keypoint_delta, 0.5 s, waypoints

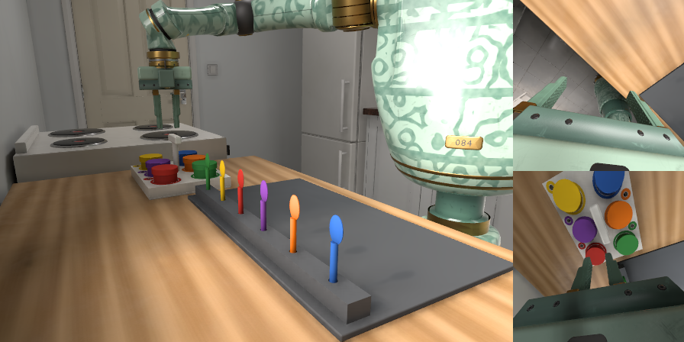R -200 84 816, 0 100 -1, 95 1 31, 25. L 444 46 237, 0 100 0, -85 0 53, 110. Base. Camera 234, 0 24 97, 100 2 0

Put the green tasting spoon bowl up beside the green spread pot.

R599535372503501494498500506 L500500500 B500500500
